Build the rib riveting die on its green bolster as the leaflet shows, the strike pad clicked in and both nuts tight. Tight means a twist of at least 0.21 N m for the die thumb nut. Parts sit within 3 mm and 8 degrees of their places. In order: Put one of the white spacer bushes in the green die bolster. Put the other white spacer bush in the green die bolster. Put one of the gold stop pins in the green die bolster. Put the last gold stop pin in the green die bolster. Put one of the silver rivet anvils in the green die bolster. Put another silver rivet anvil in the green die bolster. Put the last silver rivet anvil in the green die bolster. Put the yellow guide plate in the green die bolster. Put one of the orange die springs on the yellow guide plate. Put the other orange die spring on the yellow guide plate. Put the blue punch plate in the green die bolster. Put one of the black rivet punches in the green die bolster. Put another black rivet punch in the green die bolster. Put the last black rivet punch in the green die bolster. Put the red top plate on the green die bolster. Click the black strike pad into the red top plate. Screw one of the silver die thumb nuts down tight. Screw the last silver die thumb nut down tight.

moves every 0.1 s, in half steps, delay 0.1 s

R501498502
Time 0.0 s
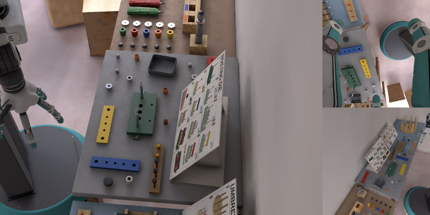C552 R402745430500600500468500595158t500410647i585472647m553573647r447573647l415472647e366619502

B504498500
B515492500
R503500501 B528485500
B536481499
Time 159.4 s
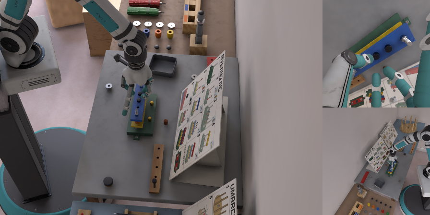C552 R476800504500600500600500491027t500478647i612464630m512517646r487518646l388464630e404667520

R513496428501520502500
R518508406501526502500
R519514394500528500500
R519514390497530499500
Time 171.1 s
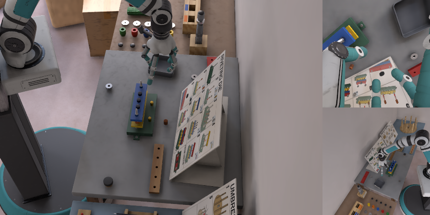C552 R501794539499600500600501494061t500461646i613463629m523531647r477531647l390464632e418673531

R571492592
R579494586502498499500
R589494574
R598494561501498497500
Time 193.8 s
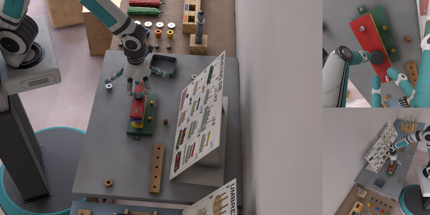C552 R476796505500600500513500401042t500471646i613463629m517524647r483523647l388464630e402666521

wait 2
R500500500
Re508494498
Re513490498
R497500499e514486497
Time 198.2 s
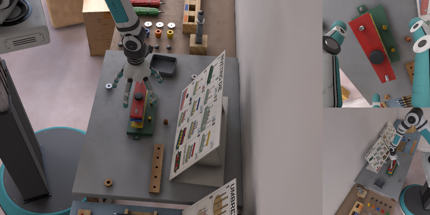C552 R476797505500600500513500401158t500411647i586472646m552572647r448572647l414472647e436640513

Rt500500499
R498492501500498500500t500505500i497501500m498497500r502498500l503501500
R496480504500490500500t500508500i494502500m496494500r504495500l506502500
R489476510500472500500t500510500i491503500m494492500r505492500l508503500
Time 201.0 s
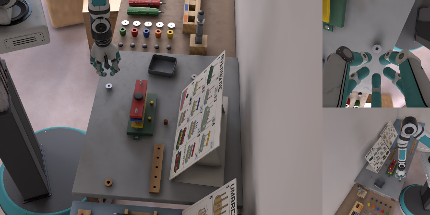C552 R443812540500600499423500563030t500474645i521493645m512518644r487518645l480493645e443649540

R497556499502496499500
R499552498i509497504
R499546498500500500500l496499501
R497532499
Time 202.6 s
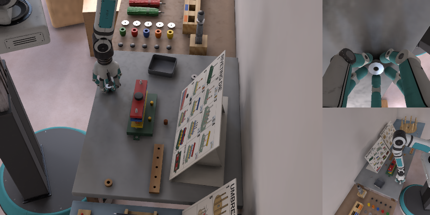C552 R442833540500600500421500561029t500477647i522493647m513519647r486519647l478493647e454669542

Rt500505500i495502500m497496500r503495500l505502500
Rt500505500i494502500m497495500r503495500l505502500
Rt500500499i497501500m500499500r501499500l505502500
Rt500506497i492502495m495493495r506492495l508503496
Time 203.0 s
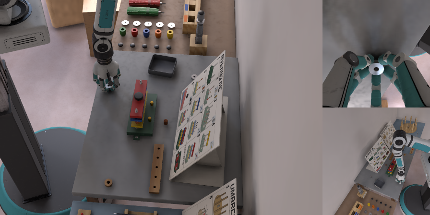C552 R442833540500600500421500561024t500480648i518494648m512517648r488516648l481494648e454669542

Rt500512493i484505490m490486490r511485490l516505490
Rt500518490i477507484m486480485r515480484l522507484
Rt500517491i478507486l521507486
Ri478507486r513481486
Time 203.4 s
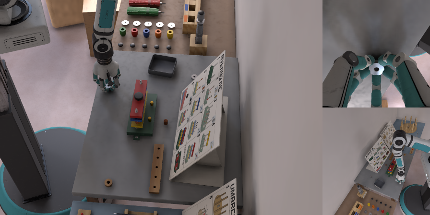C552 R442833540500600500421500561021t500481646i518495647m511516646r490515646l484494646e454669542

Rl519508488
hold
R499490498
R498472496
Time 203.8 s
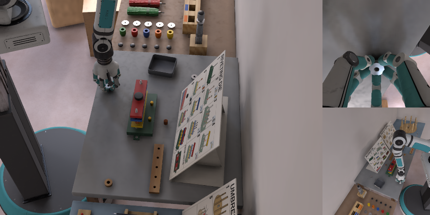C552 R442832540500600500421500561021t500481646i518495647m510516646r490515646l484494646e454669542

R501456484
R505450457m488480486
R511448429
R517448404500498500500
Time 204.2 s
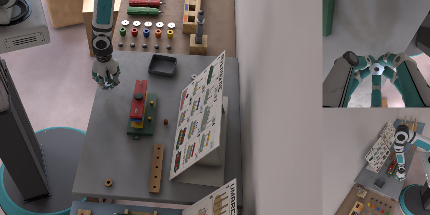C552 R443824534500600500421500561021t500481646i518495647m511516646r490515646l484494646e451661537

R522446393
R531446393500498500500
R544446400500498500500
R557444409500496500500
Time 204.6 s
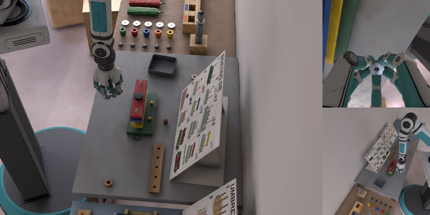C552 R450811509500600500420500560021t500481646i518495647m511516646r490515646l484494646e442647511

R570444418m489480486r512481486l519509487
R580444424500498500500
R579450434
R571460444498498501500
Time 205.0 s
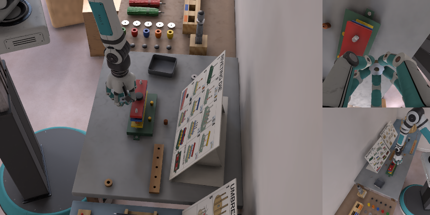C552 R467800493500600501419500559021t500481646i518495647m511516646r490515646l484494646e435641504

R552478461
R529500478
R512512492
R503508496
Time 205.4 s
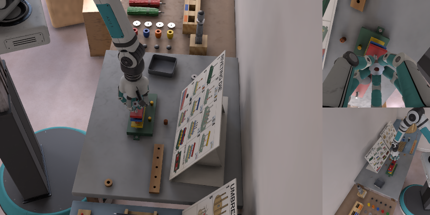C552 R475799487499600500419499558021t500481646i518495647m511516646r490515646l484494646e436643502

hold
R498498501i477507485m490480487r511481487l518509488
hold
hold
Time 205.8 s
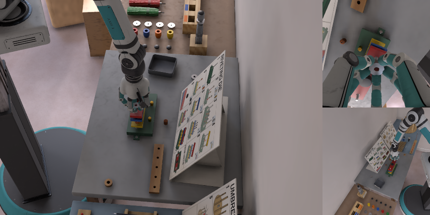C552 R475799487500600500419500558021t500481646i518494647m511515646r490515646l483494646e436643502

R498502501
R498504501
R498506501
R498508501
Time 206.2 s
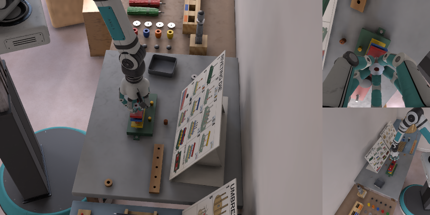C552 R475800487499600500419500558021t500481646i518494647m511515646r490515646l483495646e437644502

R497510499
R497512499
R497512499
R498512501
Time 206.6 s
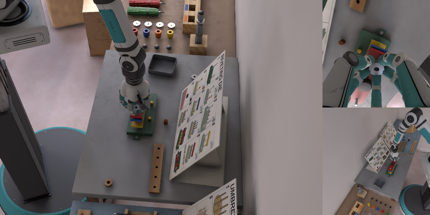C552 R475803487500600500419500558021t500481646i518494647m511515646r490515646l483495646e438646501

hold
hold
hold
R497500499499542498500
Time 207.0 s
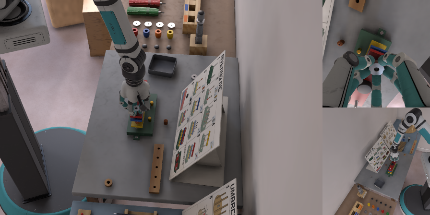C552 R475804487500600500419500558021t500481646i517494646m511515646r490515646l483495646e439647501

R497500499499586498500
R498500501500602500500
R498500501500604500500t501516491i478509485r509479487l519506488
R497500499500604500500
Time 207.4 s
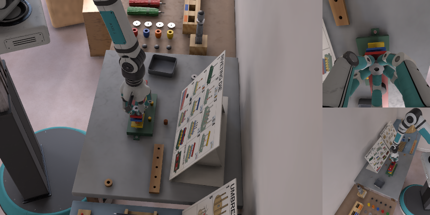C552 R475804487500600500475500597021t500481646i517493646m512515646r491516646l483496646e439647501

R497500499502604499500
R498500501502604499500
R498500501500606500500
R498500501500604500500
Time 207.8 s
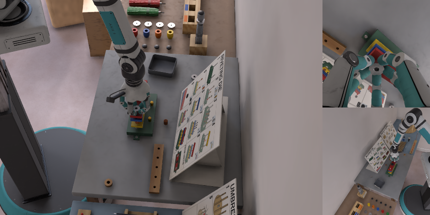C552 R475804487500600500541500591021t500481646i517494646m512515646r490515646l483495646e438647501

R496500502500604500500
R496498502500604500500t501516491i478510485m488481487r509479487l519506488
R498498501500604500500
R498500501500606500500
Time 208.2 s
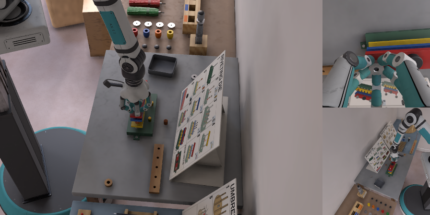C552 R475804487500600500593500536021t500481646i517494646m511515646r489515647l483495646e439647501

R498498501500606500500
R498498501500604500500
R498498501499604498500t501516491l519508488
R498498501499604498500
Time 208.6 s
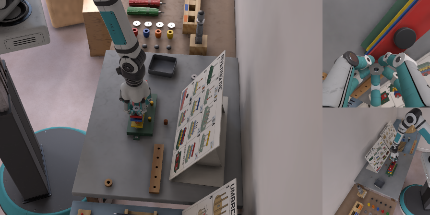C552 R475804487500600500587500452021t500481646i517496646m510516646r488514647l483493646e439647501

R498498501500604500500
R497498499500604500500t501516491i478507486m491479488r512481487l519509488
R497498499500604500500
R498498501499604498500
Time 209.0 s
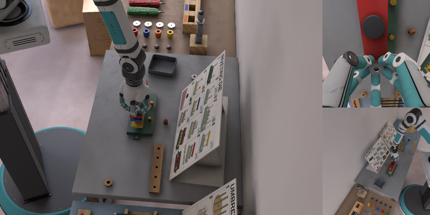C552 R475804487499600500529500404021t500481646i517495646m510516646r489514647l483494646e439647501

R498498501499604498500
R498498501500604500500
R498498501500604500500
R498498501500604500500
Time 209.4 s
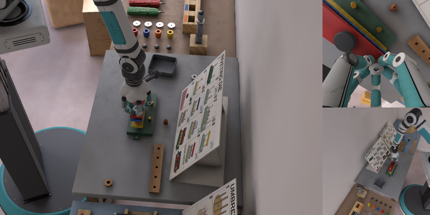C552 R475804487500600500453500411021t500481646i517495646m510516647r489514647l483494646e439647501

R497498499499604498500t501516491m491479487l519509488
R497498499499606498500
R498498501500606500500
R498498501500604500500
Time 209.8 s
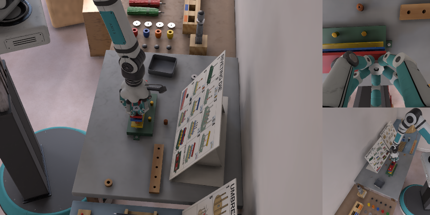C552 R475804487500600500405500470021t500481646i517495646m511515647r489515647l483494646e439647501

R497498499500594500500t501512494i483505490m493485491r508486491l514507492
R497498499500558500500t500503499i495502498m498495498r502496498l504502498
Rt500499500i501500500m500501500r499500500l500499500
hold
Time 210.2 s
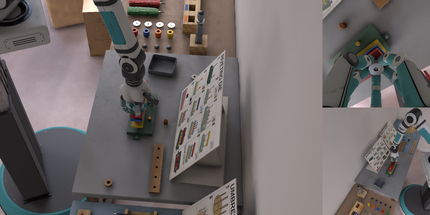C552 R475804487500600500401500515024t500480647i518494647m511516647r488516647l482494647e439647501

Rt500500499i501500499m500500499r500500499l500500499
Rt500500499m501500499r500500499l500500499
Rt500497500i503500500m502502500r498502500l497499500
Rt500495500i505499500m504505500r496505500l495499500
R498498501t500495500m503504500l495499500
Rt500498500i503498500m502502500r499503500
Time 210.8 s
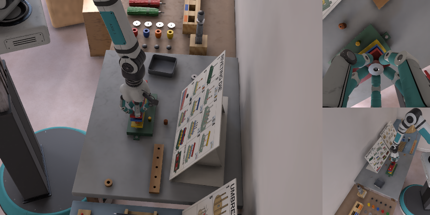C552 R475804487500600500401500514032t500475647i522494646m514520646r486519647l478492646e439647501

Rr500501500l499500500
hold
hold
R498498501500458500500
R498498501500414500500
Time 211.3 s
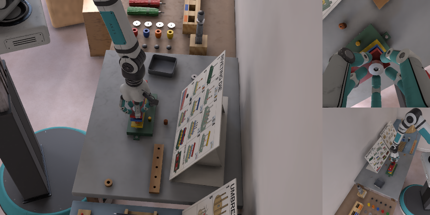C552 R475804487500600500401500511035t500474647i524492646m515521646r485521647l476492646e439647501

R497498499500396500500
R497498499502396499500
R497500499502396499500
R498500501500396500500
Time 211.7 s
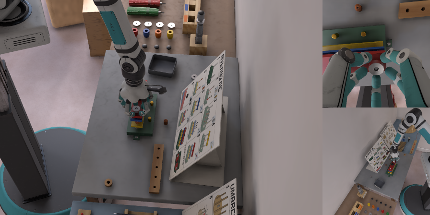C552 R475804487500600500421500439035t500474647i524492646m515521646r485521647l476492646e439647501

R498498501500394500500
R498498501500394500500
R497498499500396500500
R497498499502396499500
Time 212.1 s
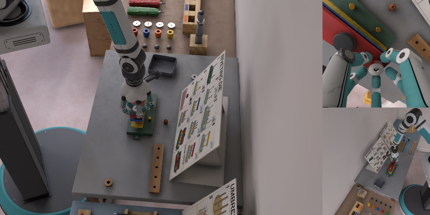C552 R475804487500600500487500401035t500474647i524492646m515521646r485521647l476492646e439647501

R498498501502396499500
R498498501500396500500
R498498501500396500500
R498498501500396500500
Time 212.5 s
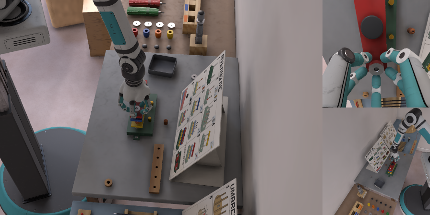C552 R475804487500600500560500420035t500474647i524492646m515521646r485521647l476492646e439647501

R497498499500396500500
R497498499500394500500
R498498501500394500500
R498498501500396500500
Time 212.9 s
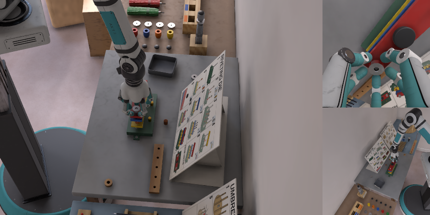C552 R475804487500600500599500486035t500474647i524492646m515521646r485521647l476492646e439647501

R498500501500396500500
R497500499500396500500
R497498499500396500500
R497498499500396500500
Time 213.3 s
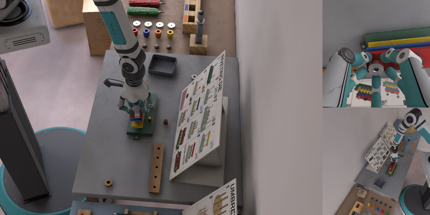C552 R475804487500600500581500559035t500474647i524492646m515521646r485521647l476492646e439647501

R498498501500394500500
R498498501500394500500
R498498501502396499500
R498498501502396499500
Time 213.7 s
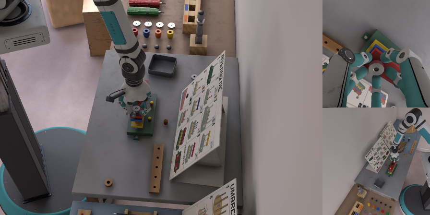C552 R475804487500600500515500599035t500474647i524492646m515521646r485521647l476492646e439647501

R497498499500396500500
R497498499499396498500t500503500i497501500m499498500r502497500l503501500
R498498501500396500500t500505500i496502500m498496500r503496500l504501500
R496498502500406500500t500505500i496502500m497496500r503496500l504501500
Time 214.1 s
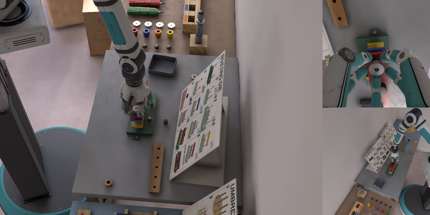C552 R475804487500600500442500581033t500476647i523492647m514520647r486520647l477493647e439647501

R498498501500442500500t500505500i495502500m497496500r503496500l505502500
R497498499500490500500t500505500i495501500m497496500r503495500l505502500
R497498499500546500500t500501500i499500500m497496500r503495500l505502500
R498500501499586498500t500504498i495501497m497496497r503495497l506501497
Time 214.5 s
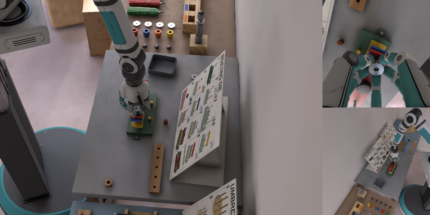C552 R475804487500600500421500562023t500481647i519494647m512516647r488516648l480494648e439647501

R498500501499602498500t500510494i486505492m491489492r508488491l514503491
R497500499500604500500t500516491i479507487m487483487r512483486l521506486
R497498499500604500500t500516490i478507486m486483486r513482486l522506486
R497498499500604500500t500515491i479506487m486483487
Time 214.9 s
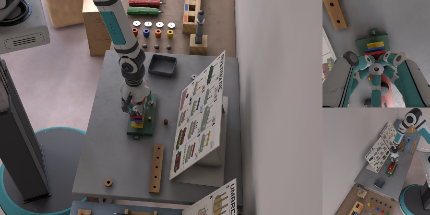C552 R475804487500600500484500599020t500482646i518495646m512515646r489515646l482495646e439647501

R498498501500606500500
R498496501500606500500
R498496501500604500500
R498496501500604500500
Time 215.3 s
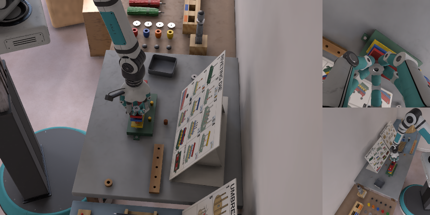C552 R475804487500600500558500581020t500482646i518495646m511514646r489514646l482495646e439647501

R497496499500606500500
R498496501500606500500
R498496501500604500500
R498496501500604500500
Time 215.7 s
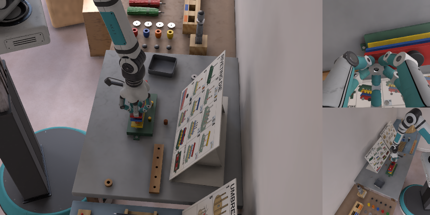C552 R475804487500600500599500516020t500482646i518495646m511514646r489514646l482495646e439647501

R498496501499604498500
R498496501499604498500m485484487r513483487l522504486
R498496501500606500500
R498496501500606500500
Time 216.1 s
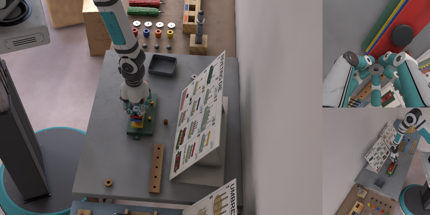C552 R475804487500600500582500443020t500482646i518495646m511515646r489514646l482494646e439647501

R498496501500604500500
R498496501500604500500
R498496501500604500500
R498496501499604498500
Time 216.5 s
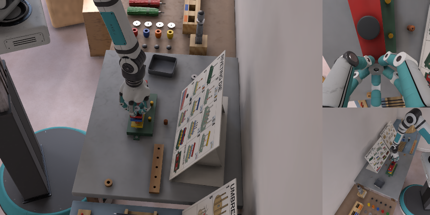C552 R475805487499600500518500402020t500482646i518495646m511515646r489514646l482494646e439648501

R498496501499606498500
R498496501500606500500
R498496501500604500500
R498496501500604500500
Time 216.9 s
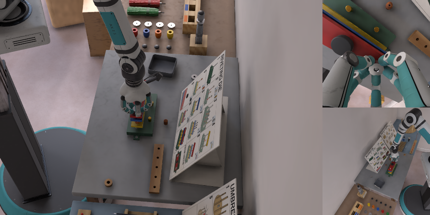C552 R475805487500600500443500418020t500482646i518495646m511515646r489514646l482494646e439648501

R498496501500604500500i479504488m485484487l522505487
R498496501500606500500
R498496501499606498500
R498496501499592498500t500510495i486503493m490489492r509489492l515504492
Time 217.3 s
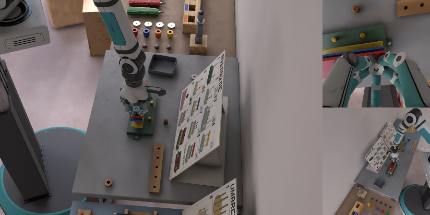C552 R475805487500600500402500481020t500482646i518495646m511515646r489514646l482494646e439647501

R498496501500552500500t500502499i497501499m498497499r502497499l504501499
Rt500499500i501500500m500501500r499500500l499500500
R497498499500502500500
R497498499t500500499i500500499m500500499r500500499l500499499
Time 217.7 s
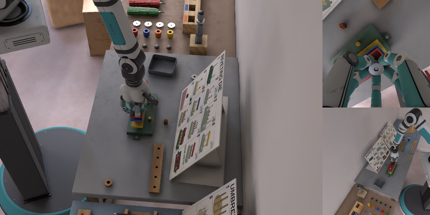C552 R475804487500600500401500514024t500480646i520494647m512516647r488516647l480494647e439647501

Rt500499499i500500499m500500499r500500499l500499499
Rt500496499i503499499m502503499r498503499l497498499
Rt500496500i504498500m502504500
Ri503499500m502503500r498503500l497499500
Ri502499501
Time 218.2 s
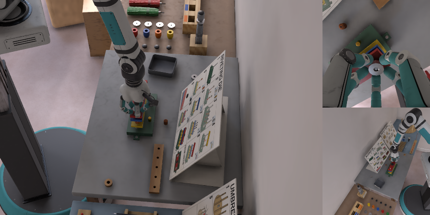C552 R475804487500600500401500514031t500476646i523493646m514519646r486518646l478492646e439647501

Rt500499501m500501501r499502501
Rm500501501
hold
R498498501l499500501
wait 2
R498498501500456500500
R498498501500414500500
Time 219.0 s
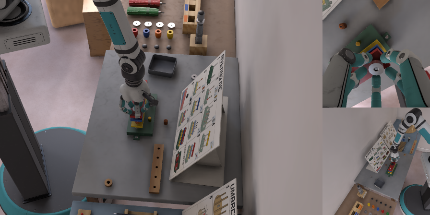C552 R475804487500600500400500502034t500475647i524493646m515521647r485520647l476492647e439647501

R498498501500398500500
R497498499500396500500
R497498499500394500500
R497498499500396500500
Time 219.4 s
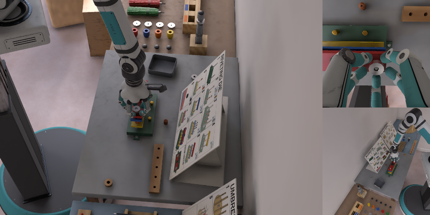C552 R475804487500600500427500432034t500475647i524493646m515521647r485520647l476492647e439647501

R498498501500396500500
R498500501500396500500
R498500501500396500500
R498498501502394499500
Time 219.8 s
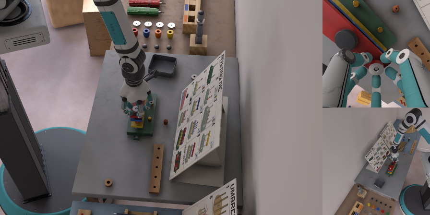C552 R475804487500600500496500400034t500475647i524493646m515521647r485520647l476492647e439647501

R497498499502394499500
R497498499500396500500
R498498501500396500500
R498498501500396500500
